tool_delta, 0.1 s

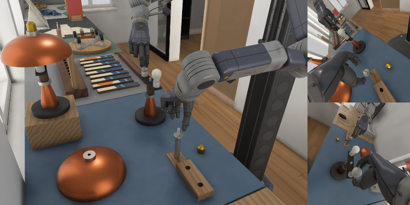R -35 341 892, -1 100 1, 3 1 -100, 41, tips 15 19 124, 24 74 125, 6 74 125, -10 40 66, -22 39 59. L 79 415 598, 0 100 0, 32 0 -95, 48, tips 15 -15 125, 23 -78 125, 6 -78 125, -10 -40 66, -21 -39 60. Base. Camera 1348, 0 51 86, 100 0 0

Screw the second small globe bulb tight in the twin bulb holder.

R500501499499500451501t500500500i500500500m500500500r500500500l500500500 L500500500500500500501t500500500i500500500m500500500r500500500l500500500 B500500500
